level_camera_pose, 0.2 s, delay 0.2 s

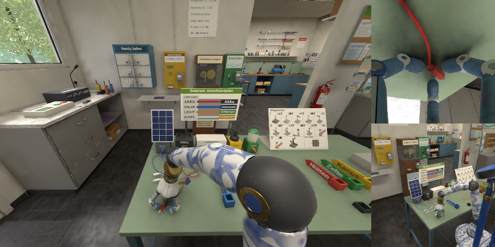R -96 561 324, -24 96 -15, -5 -17 -98, 29, tips 0 -23 133, 20 11 133, -20 11 133. Base. Camera 1328, 0 45 90, 100 0 0
R476640331476596485495483402029t500500500i500500500m500500500 B500500500

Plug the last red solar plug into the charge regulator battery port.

R476641331476596485495484401014t500508500i493496500m508496500
